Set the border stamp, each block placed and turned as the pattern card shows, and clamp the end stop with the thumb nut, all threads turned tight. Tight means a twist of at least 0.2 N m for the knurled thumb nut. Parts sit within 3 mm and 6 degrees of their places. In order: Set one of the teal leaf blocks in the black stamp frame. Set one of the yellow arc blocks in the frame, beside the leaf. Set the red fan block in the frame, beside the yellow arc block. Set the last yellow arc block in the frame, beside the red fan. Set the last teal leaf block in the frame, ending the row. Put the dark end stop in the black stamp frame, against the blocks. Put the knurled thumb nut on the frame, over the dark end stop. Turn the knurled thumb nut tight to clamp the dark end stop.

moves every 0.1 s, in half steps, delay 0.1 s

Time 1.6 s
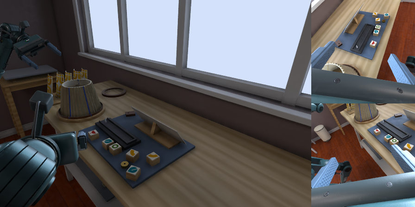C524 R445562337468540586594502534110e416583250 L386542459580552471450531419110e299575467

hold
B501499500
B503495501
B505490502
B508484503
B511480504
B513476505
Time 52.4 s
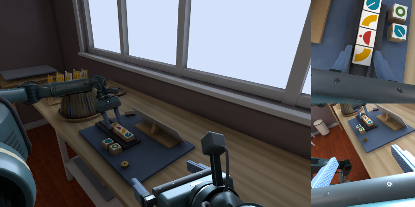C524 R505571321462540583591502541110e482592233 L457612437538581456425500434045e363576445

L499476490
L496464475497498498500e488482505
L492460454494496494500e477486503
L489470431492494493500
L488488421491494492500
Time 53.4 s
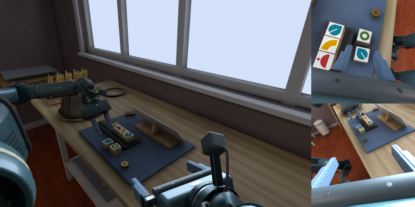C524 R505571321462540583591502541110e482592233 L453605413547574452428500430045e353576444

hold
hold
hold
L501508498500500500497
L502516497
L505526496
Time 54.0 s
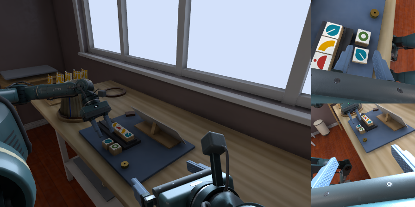C524 R505571321462540583591502541110e482592233 L453607412547573451428500430042e353577444

L506532494
L503534495
L502530497
L501522498
L501514498
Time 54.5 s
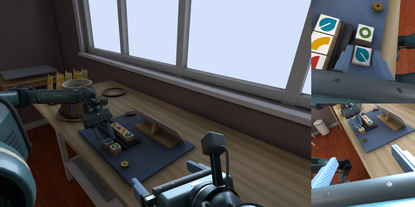C524 R505571321462540583591502541110e482592233 L454614411547573451428500430042e354580443

hold
hold
L500500500502500501460
L500500500502500501460
L500500500500500500460
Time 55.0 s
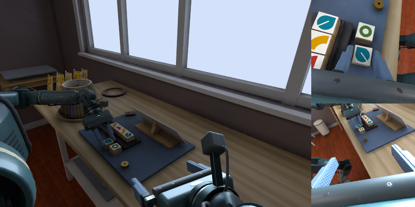C524 R505571321462540583591502541110e482592233 L454616411547574452428500430035e354580443

hold
L499498502
L500490500
L500480500
L501468503500496500500
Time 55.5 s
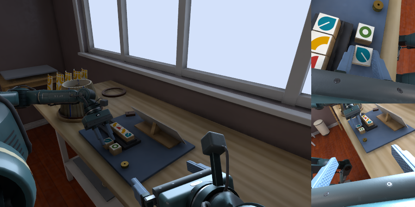C524 R505571321462540583591502541110e482592233 L454614411547574452428500430035e354580443

L500458507500492500500
L499460513500484500500
L497470521500476500500
L495478527500470500500
L496484530500466500500
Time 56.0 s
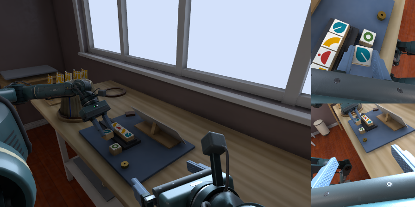C524 R505571321462540583591502541110e482592233 L454605416555574461442500419035e350575444

L495486532500464500500
L495488532500464500500
L495490532500464500500
L496492530500464500500
L494496529500464500500
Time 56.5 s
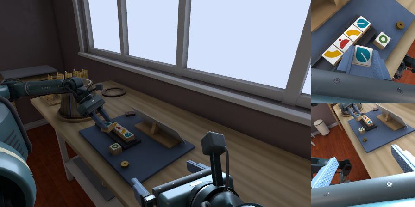C524 R505571321462540583591502541110e482592233 L452602424565574481472500404035e343572443

L496500530500464500500
L495500532500464500500e491488499
L495500532500464500500
L495500532500464500500
L493500531500464500500
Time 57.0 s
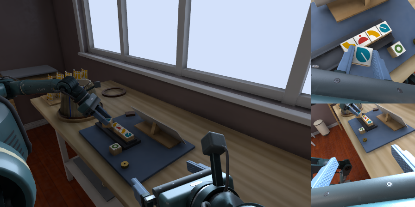C524 R505571321462540583591502541110e482592233 L451601432567574501503500400035e341570443

L495500532500464500500
L495500532500464500500
L496500530500464500500
L494500529500464500500
L494500529499464502500
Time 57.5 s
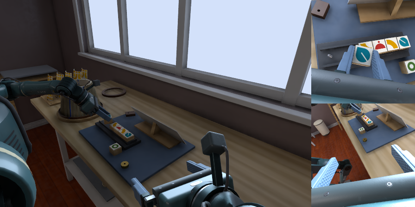C524 R505571321462540583591502541110e482592233 L450602441562574526539499408035e343572443

L496502530499464502500
L496502530502466501500
L495500527502470501500
L497500521500476500500
L499500513500486500500
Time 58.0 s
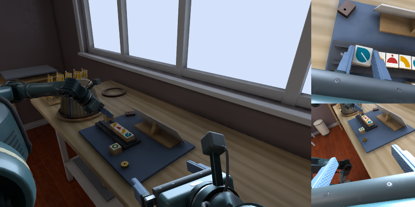C524 R505571321462540583591502541110e482592233 L449602449552574542564499423035e349575444

L500500504500494500500
hold
hold
L500504500
L499510502
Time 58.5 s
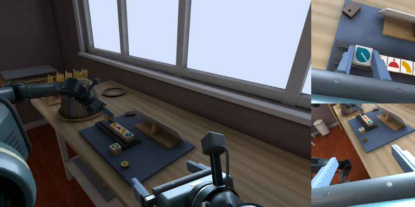C524 R505571321462540583591502541110e482592233 L449602449551574544566499425035e349575444

L499520502
L500528500
L500530500
L500528500
L500522500
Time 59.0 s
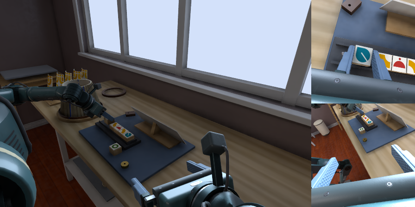C524 R505571321462540583591502541110e482592233 L448609450551574544566499425035e348577443

L500516500
L500512500
L500508500e499496502
hold
hold
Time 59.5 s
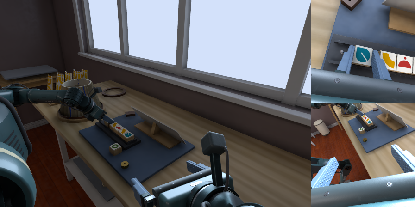C524 R505571321462540583591502541110e482592233 L449612450551574544566499425035e348578443

hold
hold
L500500500500500500510
L500500500500500500507
hold
hold
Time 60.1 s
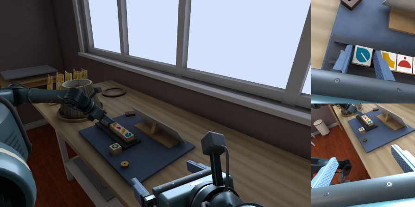C524 R505571321462540583591502541110e482592233 L449612450551574544566499425042e348577443

L500500500498500499500
L500500500495500497500
L499498502492500493500
L499496502488500488500
L497494501481500484500
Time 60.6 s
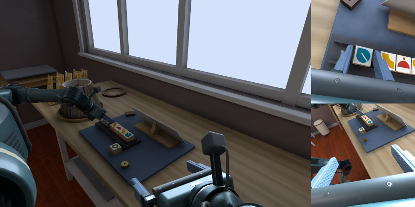C524 R505571321462540583591502541110e482592233 L448611450554574539566491425042e345577442

L497494501476500481500
L499494502477500480500
L501494498481500482500
L503494495485500486500
L507496492491500492500
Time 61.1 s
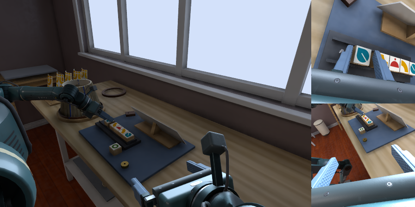C524 R505571321462540583591502541110e482592233 L448609450566570526562467429042e337574441

L511498490495500497500
L512500488
L511500490
L507500492
L504500493
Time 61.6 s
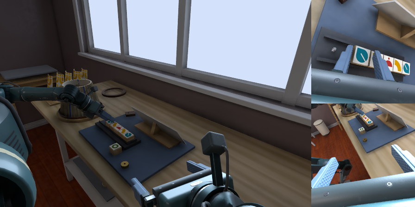C524 R505571321462540583591502541110e482592233 L451609447567570524562465430042e339576441

L502500497
hold
hold
L500494504
L498488511499504502507
L502480524500508507500
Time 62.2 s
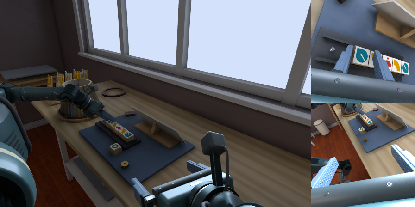C524 R505571321462540583591502541110e482592233 L451608448567570523561465429045e339575441

L508476537502514513500
L517476547501520519500
L522480553500522523500
L527486553502524524500
L527494553504526525500
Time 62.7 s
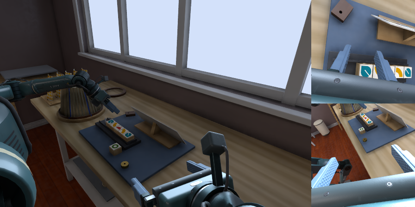C524 R505571321462540583591502541110e482592233 L455603459558580514554474420049e347573444

L527498553504526525500
L528500556505524526500
L528504556506524525500
L528510556508524526500
L526516555508522526500
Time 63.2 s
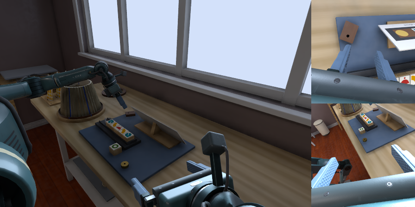C524 R505571321462540583591502541110e482592233 L463603475538592505536490407049e374568446

L524518551509518524500
L516514540509512517500
L511510525506508510500
L504506514
hold
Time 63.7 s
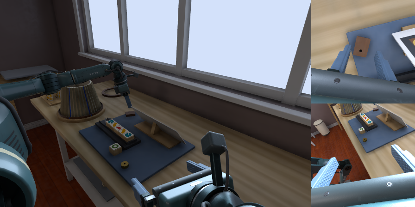C524 R505571321462540583591502541110e482592233 L468606483525597506526499403049e389564443

hold
hold
L500508500
L503518499
L503532499500502500500
L503540499
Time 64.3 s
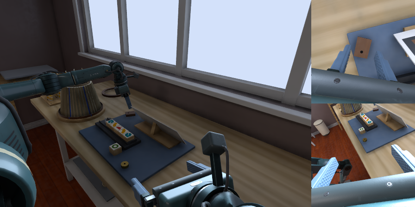C524 R505571321462540583591502541110e482592233 L468609483525597506526499403049e389566443

L503538499
L503534499
L500524500
L500514500
L500506500
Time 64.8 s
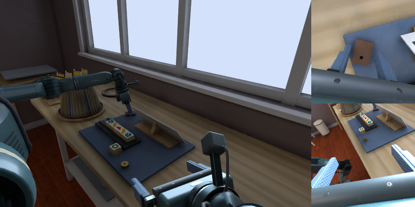C524 R505571321462540583591502541110e482592233 L468618483526597506525499403049e390569442

hold
hold
L500500500500500500496
hold
L500500500500500500496
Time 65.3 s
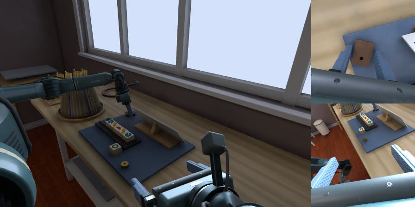C524 R505571321462540583591502541110e482592233 L468618483526597506525499403045e390569442

hold
L500500500500500500496
hold
L500500500500500500496
hold
